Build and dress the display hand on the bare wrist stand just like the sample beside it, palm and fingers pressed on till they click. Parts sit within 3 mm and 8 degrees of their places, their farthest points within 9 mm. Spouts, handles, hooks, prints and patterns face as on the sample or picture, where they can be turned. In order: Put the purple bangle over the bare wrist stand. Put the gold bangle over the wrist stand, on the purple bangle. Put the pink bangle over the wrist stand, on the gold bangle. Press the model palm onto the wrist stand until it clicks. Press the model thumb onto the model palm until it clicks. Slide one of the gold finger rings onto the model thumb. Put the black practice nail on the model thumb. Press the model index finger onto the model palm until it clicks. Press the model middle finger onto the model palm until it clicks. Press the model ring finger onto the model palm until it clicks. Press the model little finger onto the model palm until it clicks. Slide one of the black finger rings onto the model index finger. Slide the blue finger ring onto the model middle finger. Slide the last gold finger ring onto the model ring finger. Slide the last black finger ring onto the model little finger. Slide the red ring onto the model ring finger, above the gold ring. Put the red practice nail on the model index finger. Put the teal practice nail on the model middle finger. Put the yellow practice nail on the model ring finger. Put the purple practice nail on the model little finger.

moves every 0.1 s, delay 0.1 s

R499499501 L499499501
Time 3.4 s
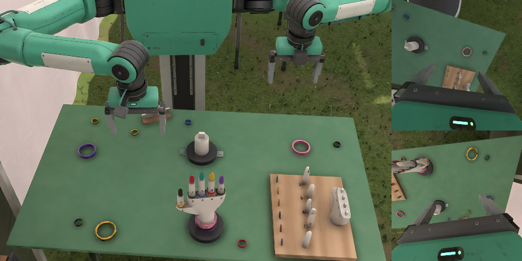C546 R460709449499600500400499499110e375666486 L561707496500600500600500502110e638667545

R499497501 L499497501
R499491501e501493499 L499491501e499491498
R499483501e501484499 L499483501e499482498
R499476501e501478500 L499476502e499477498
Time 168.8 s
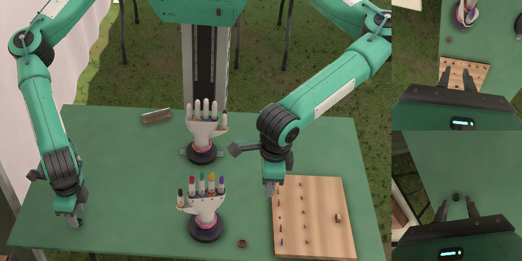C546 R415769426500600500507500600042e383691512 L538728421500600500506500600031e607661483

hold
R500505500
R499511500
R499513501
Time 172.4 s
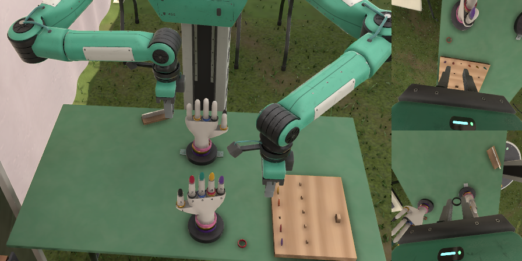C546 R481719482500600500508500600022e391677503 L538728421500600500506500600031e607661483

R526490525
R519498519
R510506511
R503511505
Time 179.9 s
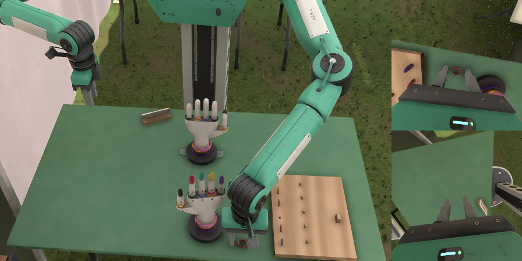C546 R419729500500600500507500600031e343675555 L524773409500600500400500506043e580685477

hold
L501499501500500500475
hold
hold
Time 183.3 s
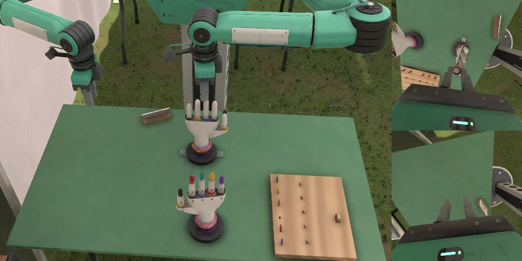C546 R419729500500600500507500600031e343676555 L498711489500600500501500600022e589653476

L496512506500504500500
L500509502
L501504501
L501501501
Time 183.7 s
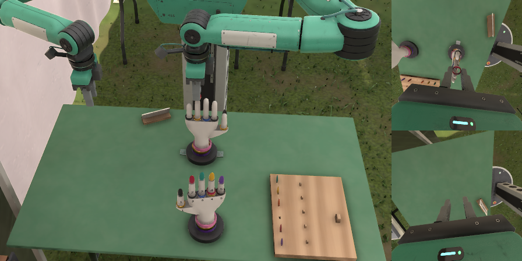C546 R419729500500600500507500600031e343676555 L496716491500600500506500600022e587655475

hold
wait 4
L502499500
hold
hold
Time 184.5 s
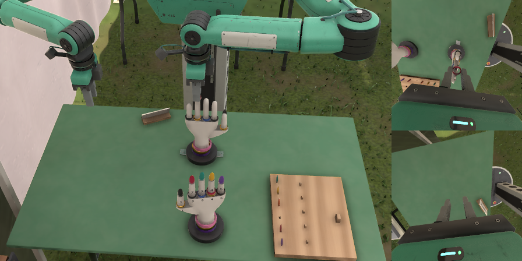C546 R419729500500600500507500600031e343676555 L496716491500600500506500600022e588655475

hold
L500506501
L500513501
L500520500
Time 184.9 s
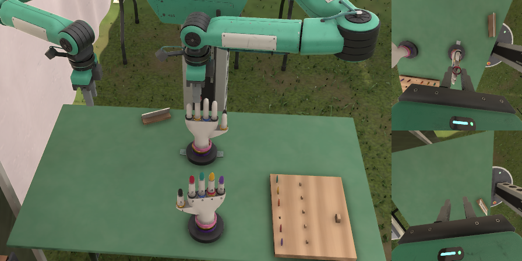C546 R419729500500600500507500600031e343676555 L496719491500600500506500600022e587657475

L501524500
L501523501
L501520501
L501516502
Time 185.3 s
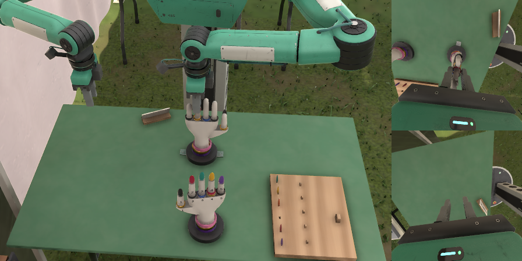C546 R419729500500600500507500600031e343676555 L496729491500600500506500600022e587663475

L501511501500500500510
L501506501500500500509
L501502501
hold
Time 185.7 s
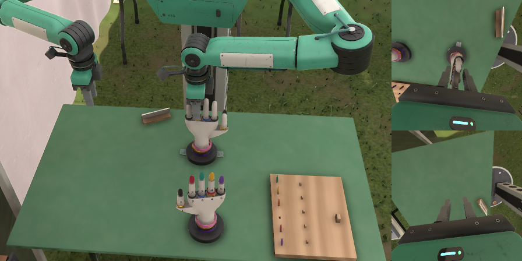C546 R419729500500600500507500600031e343676555 L496732491500600500506500600031e587665475

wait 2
L501488501
L501476501
L501464501
L501456500e503474501
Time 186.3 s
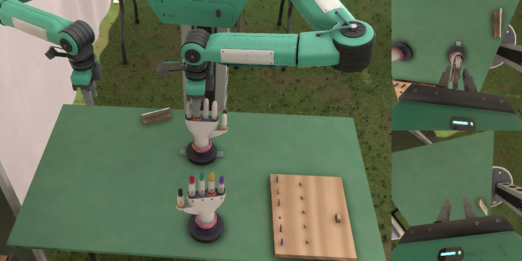C546 R419729500500600500507500600031e343676555 L496726491500600500506500600031e587660475

L502459498500499500500e502474502
L505469495500496500500
R501499501 L514482485500489500500
L522494473500483500487
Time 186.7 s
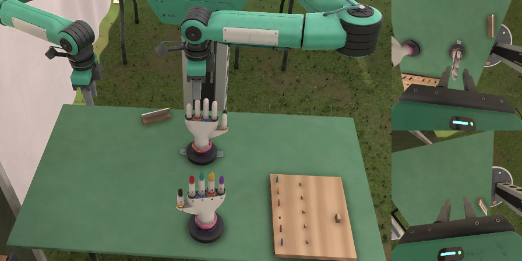C546 R419729500500600500507500600031e343676555 L497710489500600500502500600031e591652477

L529506465500478500500
L533515461500475500500
L533520461500474500500
L532522461499475500500
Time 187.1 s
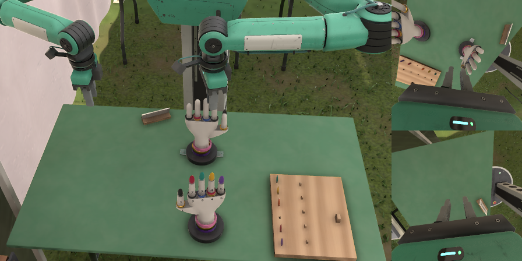C546 R419729500500600500507500600031e343676555 L509714473500600501468499595018e603655482

L532523462499476500500
L532524462499475499500
L531525462499475499500e511509506
L530525462499476500500e508508505
